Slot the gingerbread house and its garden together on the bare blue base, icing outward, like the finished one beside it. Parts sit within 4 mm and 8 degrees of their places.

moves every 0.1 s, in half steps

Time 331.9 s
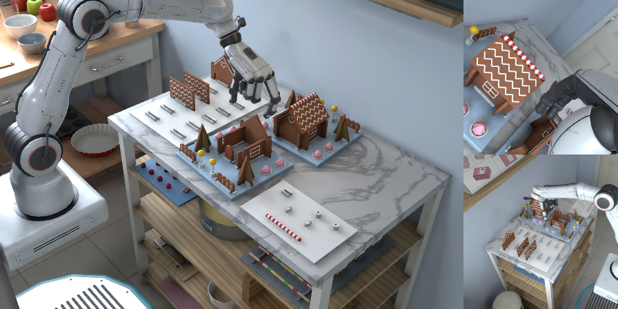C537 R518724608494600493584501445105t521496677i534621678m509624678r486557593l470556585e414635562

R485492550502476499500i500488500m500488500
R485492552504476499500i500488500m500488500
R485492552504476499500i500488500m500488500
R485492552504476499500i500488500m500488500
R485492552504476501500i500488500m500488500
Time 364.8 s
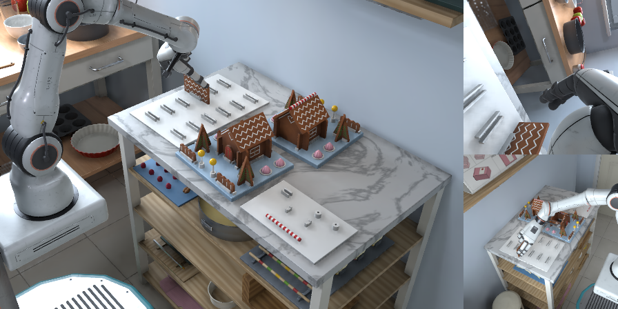C537 R465732662539584538427503568136t521484675i534649677m509649678r486558593l470556584e401628555

R514522502
R515528506
R514526510
R513528512
R514528510
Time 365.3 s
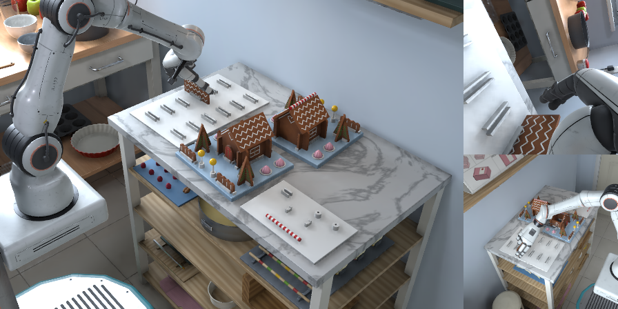C537 R469740665539584537427504569136t521484675i534649677m509649678r486558593l470556584e406631559

R510524507
R508518507
R505510504
hold
hold
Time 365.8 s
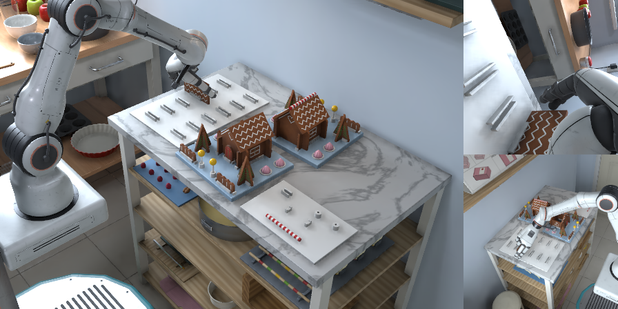C537 R471744667539584537427504569136t521484675i534649677m509649678r486558593l470556584e409633562

hold
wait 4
Rt500509502i500493501m500497500
Rt500511502i500492501m500491500
Ri500493501m500488500
Rt500505500i500495500m500495500
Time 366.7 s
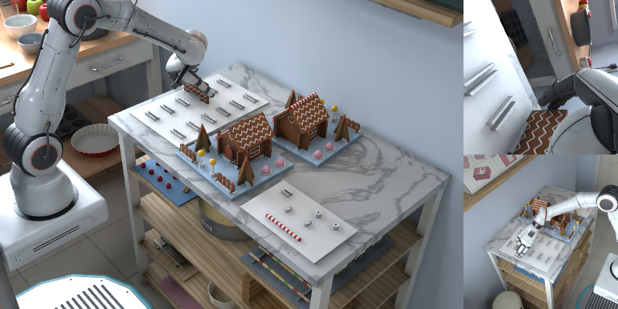C537 R471744667539584537427504569127t521493677i534641678m509641678r486558593l470556584e409633562

Rt500501500i500499500m500499500
Rt500505501i500499500m500499500r500500499l500500499
Rt500508502i500498501m500496501r500500496l500500496
Rt500510502i500496501m500495501l501501496
R499496498m500494501r500500496l501501496
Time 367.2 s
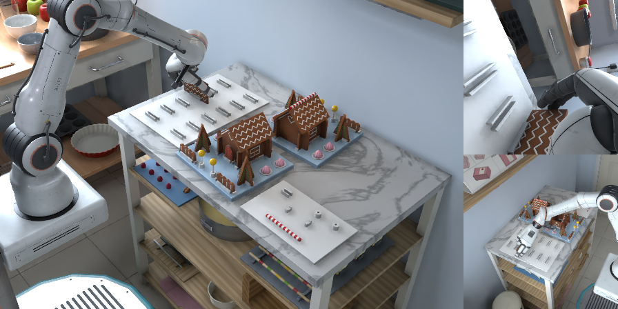C537 R471744667539584537427504569122t522497678i534636679m509643678r486557590l470556581e409633562

R499486498i500498500m500492500r500500496l501501496
R499474496499502502500r500500496
R503466488501506504500t499506501r500501496l500501497
R509466478500512506500r500501496l500501497
R517470463501520511500
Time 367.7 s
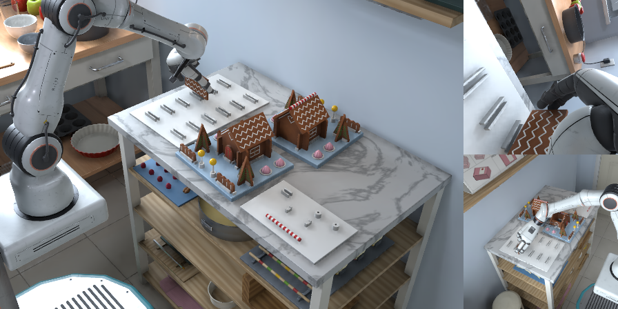C537 R472737664538585535432501573121t522497678i534635679m509642678r486558584l470558576e407631559

R522476452501528517500r500501496l500501497
R524482447503532520500
R525484445501532517500
R525484445501532517500r499502498l500501499
R525484445501532519500
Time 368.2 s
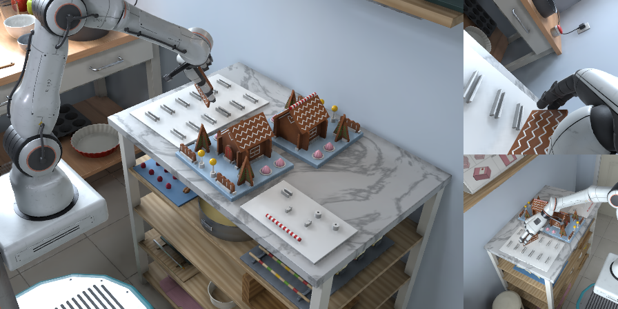C537 R479733649532591526458489590121t521496678i534635679m509642678r486560580l469559573e404628551

R527484445501532517500
R525486445501532517500
R525484445501530517500
R525484445499530518500
R527484445499532518500
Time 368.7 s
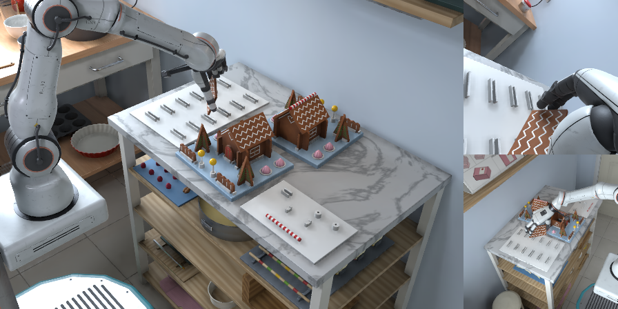C537 R486729634521596519489483598121t521496678i534635679m509642678r486560580l469560573e401626545

R527484445499532516500
R527486443501532517500
R527484445501532517500
R527486445499532516500
R527486443499532516500
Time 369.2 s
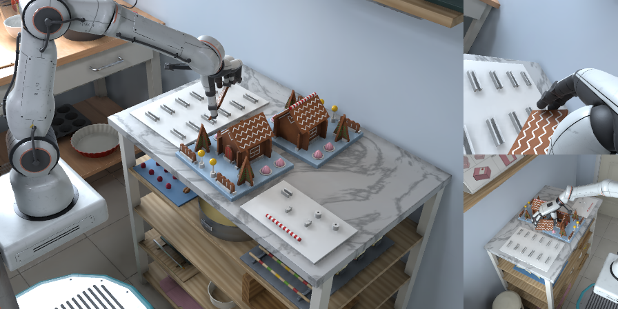C537 R494726619509598515523483596121t521496678i534635679m509642678r486560580l469560573e399624541

R527484443501532517500
R527484443501532517500
R525486445499530516500
R527486443499530518500
R527486443499532518500
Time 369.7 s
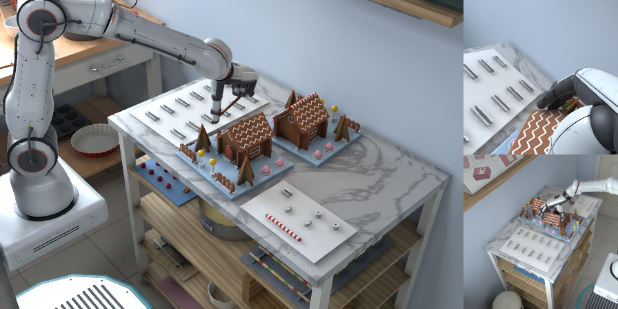C537 R501722603496599516553489584121t521496678i534635679m509642678r486560580l469560573e398624538

R527488445499532516500
R524492449500528515500
R522496454500524513500
R514504469499516510500
R507510483498510506500
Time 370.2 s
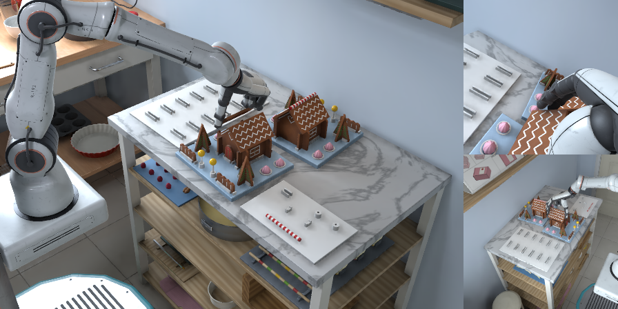C537 R506722592487597518571496570121t521496678i534635679m509642678r486560580l469560573e400624536

R502506494
hold
hold
hold
hold
R499502498
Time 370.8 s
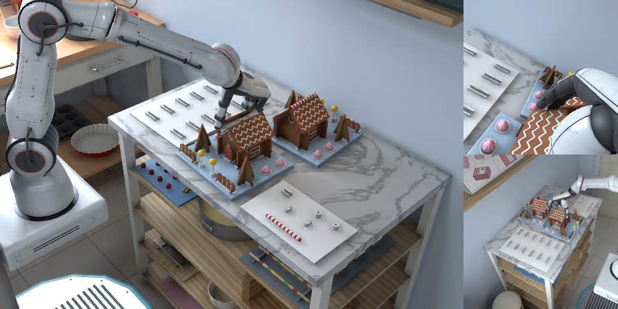C537 R507722592487597518572497569121t521496678i534635679m509642678r486560580l469560573e400624536

R501508496501500498500
R501510496
R499508498
R499508498500498500500
R498508499
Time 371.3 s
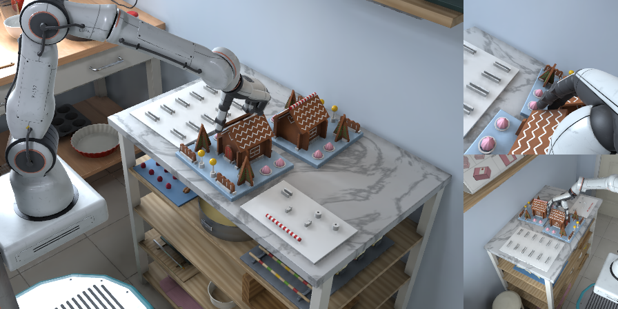C537 R507725591488598518572496570121t521496678i534635679m509642678r486560580l469560573e401625536

R498508499
R498508499
R498508499
R498508499
hold
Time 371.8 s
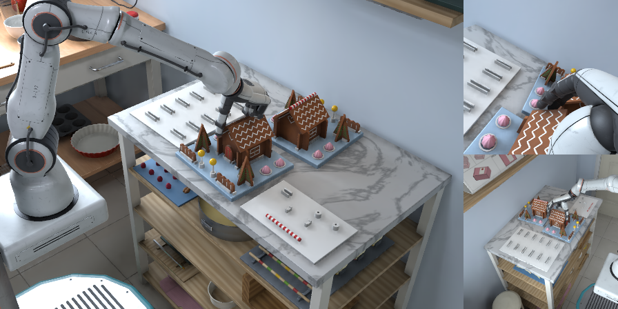C537 R507727591487597518571496570121t521496678i534635679m509642678r486560580l469560573e402625536

R498498499t498507501r500501499
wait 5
Rt499506501
Rt500503500m500497500
Rt500499500m500501500
Ri500501500
Rt500498500i500502500m500502500
Rt500498500i500503500m500502500
Rt500497500i500504500m500503500
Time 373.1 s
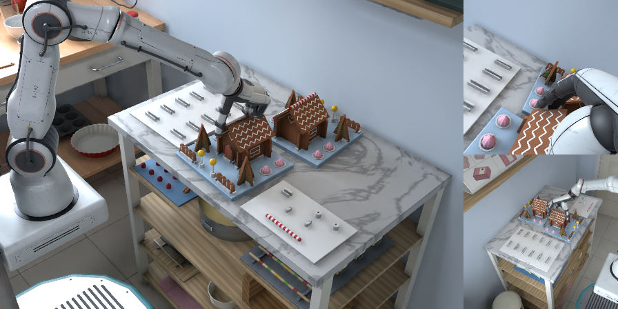C537 R507727591487598518571496570126t521493677i534637679m509644678r486561579l469560572e402625536

Rt500493499i500510499m500505500r500499502l500500503
Rt501493498r500497509l501497507
Ri500506498r500498507l502495507
Rt500497499i500502499r500496506l501497507
Rt500498500r500498505l500500504
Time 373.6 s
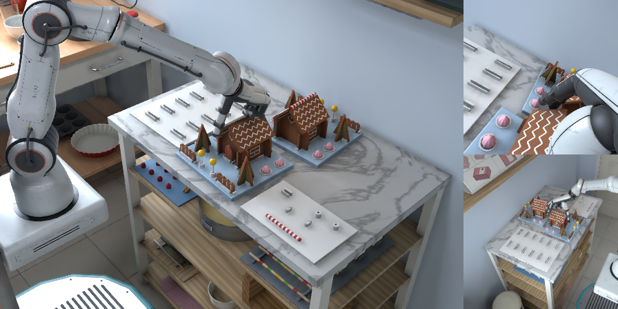C537 R507727591487598518571496570136t521486675i533643679m509649678r486558587l470555580e402625536

Rl500501504
Rr500500503l501500502
Rr500500502
R501488498r500501502l501499501
R502472494r500501502
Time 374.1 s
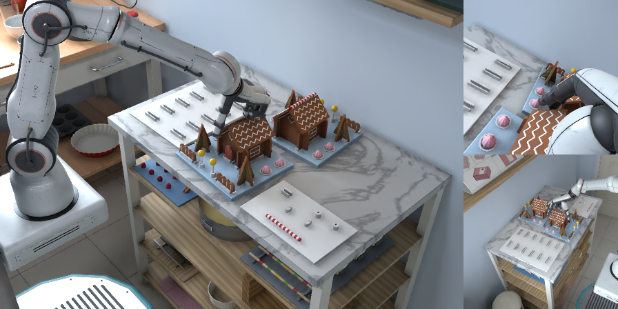C537 R507727591487598518571496570136t521484675i533643679m509649678r486556592l470556584e402625536

R503454490
R505446489
R505448491
R501456496
R499472498
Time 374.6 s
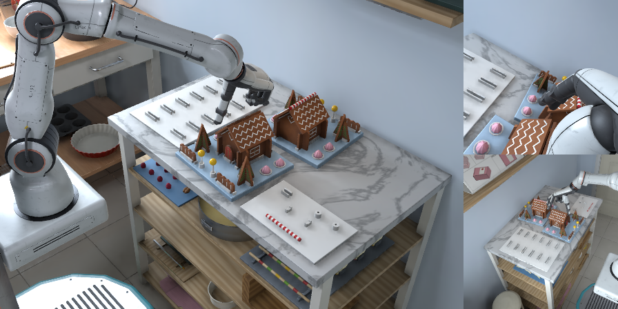C537 R508714589488598518571496570136t521484675i533643679m509649678r486557593l470555584e398624535

R498488499
hold
hold
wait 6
Ri499506498m500493501
Ri495506498m498460494
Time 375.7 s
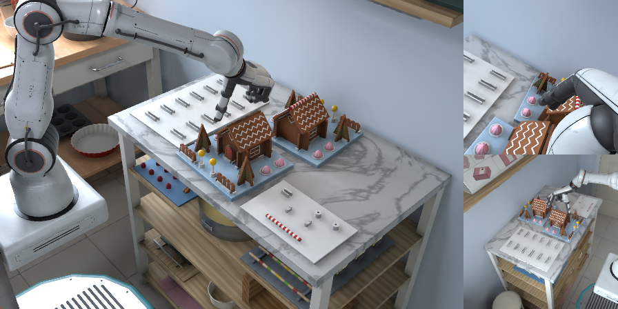C537 R508713589487598518571496570136t521484675i533644679m509648678r486557593l470555584e398624535

Ri491505498m498425466
Ri490503498m500427440
Rm502457438
Rm502486461
Ri499500500
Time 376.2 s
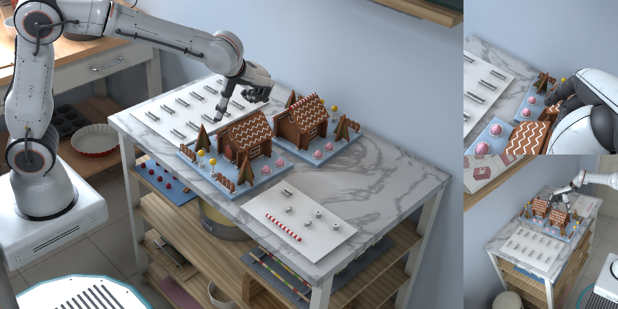C537 R508713589487598518571496570100t521484675i522649676m509563610r486557593l470555584e398624535

hold
hold
R499494496t500506502i500498501
R501492490t500511502i500493502
R506494481501500498500t500513501i500488502
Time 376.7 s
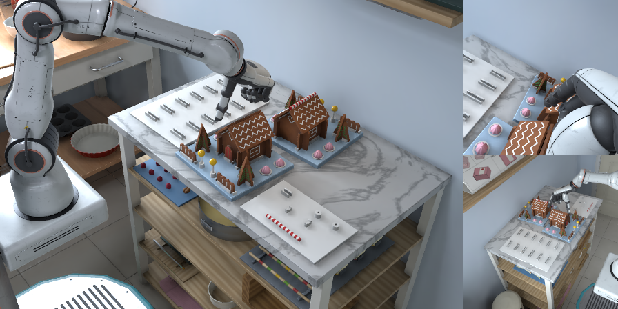C537 R509712588488598518571496570092t521490677i522645677m509562606r486557593l470555584e398624535

R509502471499502498500t500511500i500488501
R511510464t500509500i500493499
R511514457499500498500t500511500
R514518452497500497500t500511500i500495499
R515520450497502497500t500510499i500491499
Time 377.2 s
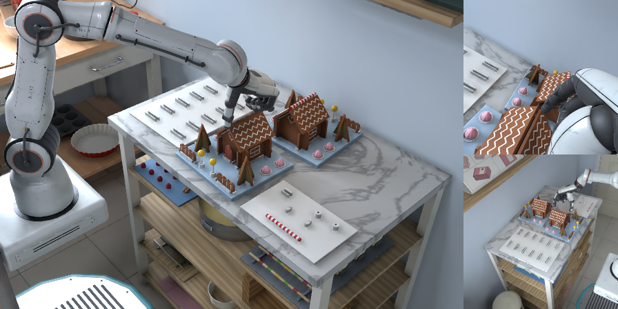C537 R512715578490598517572495570067t522508677i522630678m509562606r486557593l470555584e400624533

R515522450497502497500t500509500i500490500
R513522450497502497500t500509500i500489500
R515522450497500497500t500510495i500488495
R515522450495500496500t500509489i500489491
R515522448t500509485i500489483
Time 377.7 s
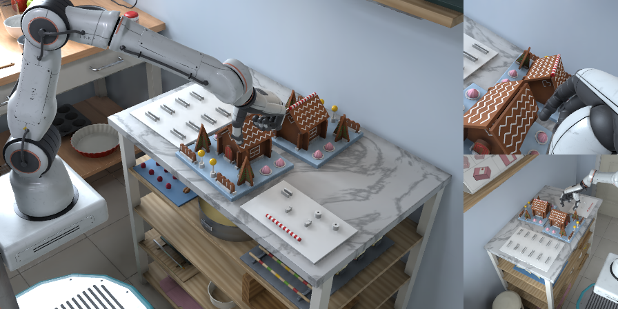C537 R517721564493599514572495569041t522524672i522610673m509562606r486557593l470555584e404626531

R515522450497502497500t500504490i502489483
R515522448497502497500t501504490i502489488
R513522450497502497500t502508492i502490495
R515524450497502497500t502513493
R515522450495502496500t501510497i500495500
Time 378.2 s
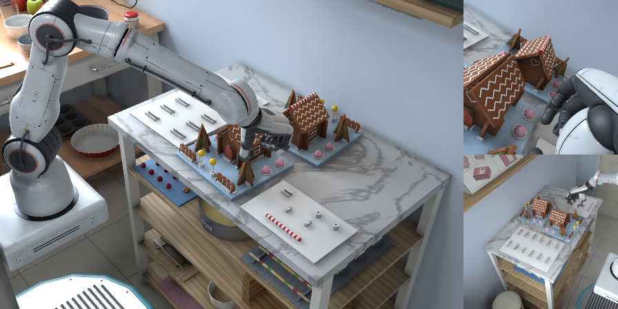C537 R522728550496599512573495568021t524535655i524594656m509562606r486557593l470555584e409628527

R515522450i501495500
R515520450497500497500t501503500
R515522450497500497500t500501500
R513522450495502496500t500502500i500498500
R513522450495502496500t500502500
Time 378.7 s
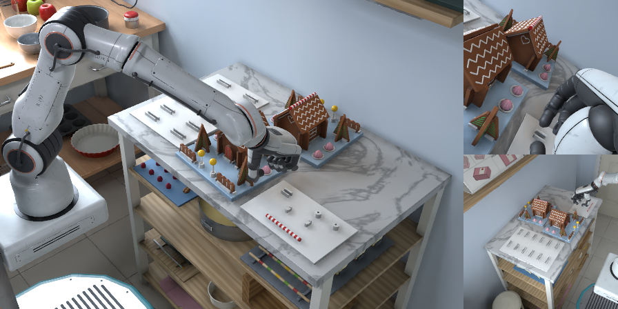C537 R527735536498600509574495567012t524542655i525589656m509562606r486557593l470555584e415630523

R515520450497502497500t500500499i500498499m500500499
R515522450497502497500t500503499i500496499m500500496r500501497l500501497
R514522452497502497500t500499500i500499500m500501500r500500501l500501500
R514522452497502497500t500502500i500498500m500500499r500500499l500500499
R514522452495502494500t500501501i500502501m500500502r500500502l500499502
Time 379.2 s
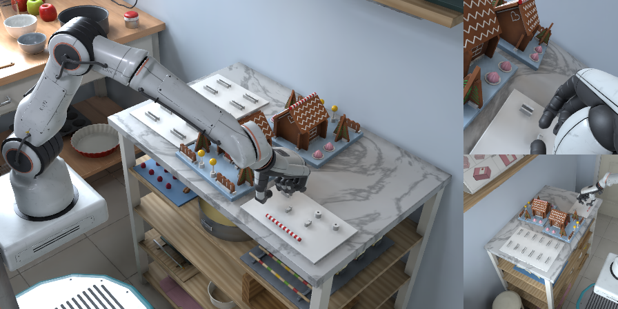C537 R532741522500600507575495566009t524544654i525587656m509562604r486557593l470556584e421634518

R514522452
R511520455497500497500
R513520458497500497500
R508520465497502497500
R506518473
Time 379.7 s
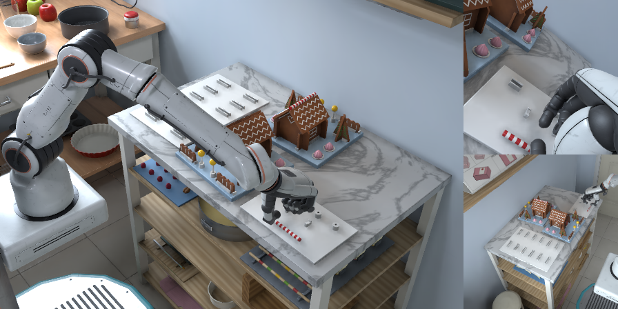C537 R536747510503600504575495566009t524545655i525588657m509562605r486557594l469555585e426639513

R504518480
R503514490
R501510498498500499500
hold
hold
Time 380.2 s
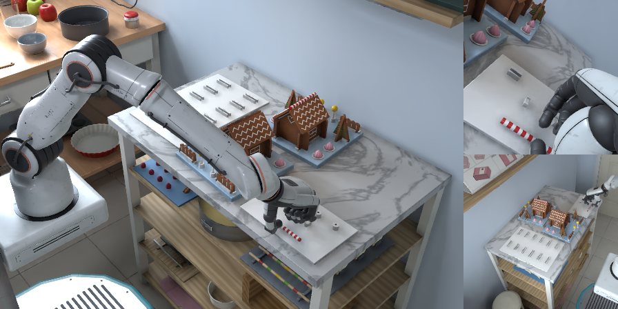C537 R537751507503600503575495566009t524545655i525588657m509562605r486557594l469555585e428641511

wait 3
R498498501
hold
hold
R498508501
R498518501498500499500
R498522501
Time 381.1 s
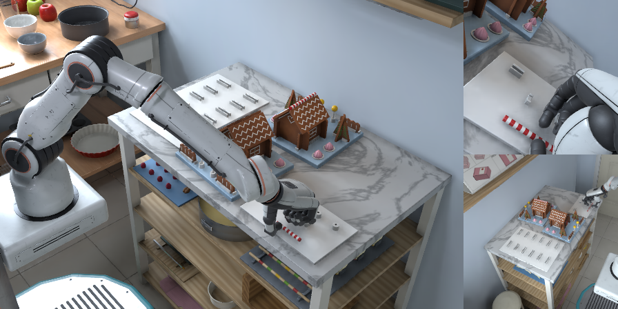C537 R537754507504600502575496566009t524545655i525588657m509562605r486557594l469555585e429641511

R498516501
R498512501
R498508501
hold
hold
Rt500505500i500495500
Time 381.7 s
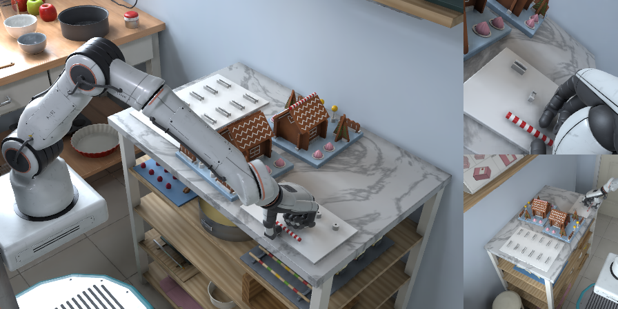C537 R537756507504600502575496566008t524545655i525588657m509562605r486557594l469555585e430642511

hold
Ri500495500
Rt500503500i500495500
R498502501i501495500
Rt500503500i501495500
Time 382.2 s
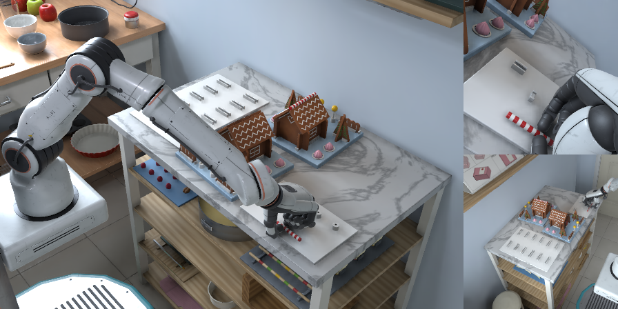C537 R538757507504600502575496566000t524551654i526580656m509561605r486557594l469555585e430642511

Rt500503500i501495500
R496500501t500504500i500496500
Rt500500499i500499499r500500499l501500499
Rt501502498i500498498m500500496r500500496l501501497
R498502499l501501496
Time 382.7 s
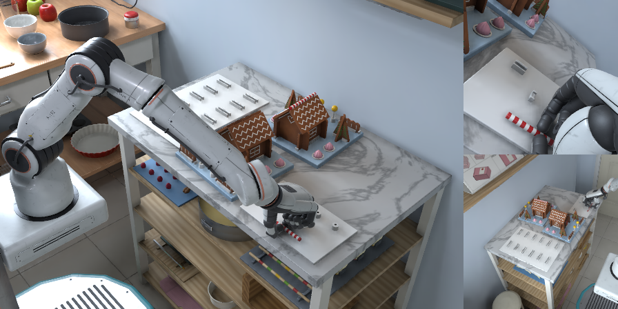C537 R537757507504600502575496566000t524552654i526578656m509562603r486557591l470556583e430642511

Rt500504499i500497499m500500495r500500496l501501496
Rt500503499m500500495r500500496l501501496
Rr500500496
Rm500500496r499501496l500501497
R498494501m500500496r499501496l500501497
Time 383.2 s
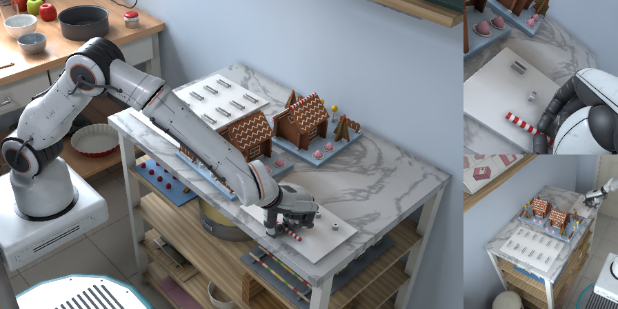C537 R537757507504600502575496566000t524553654i526578656m509562596r486558586l470557577e430642511

R498486501
R496472505m500501497r500501497l500501497
R497452510501504498500
R493440523501514498500
R486438542500526500500m500501499r500502499
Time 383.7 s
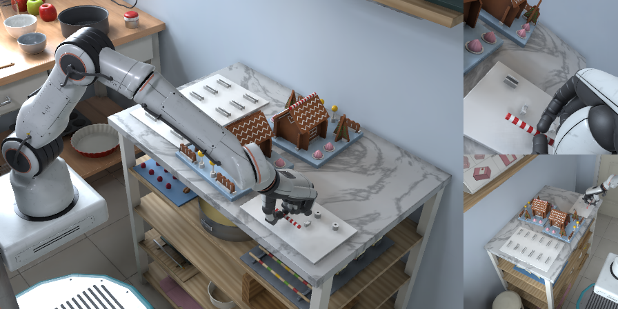C537 R536746510505600503580495560000t524553654i526578656m509563593r486559582l469559574e425637514

R479446558499532502500
R479456563500534500500
R480466561500534500500
R480472559500534500500
R482478555498530499500
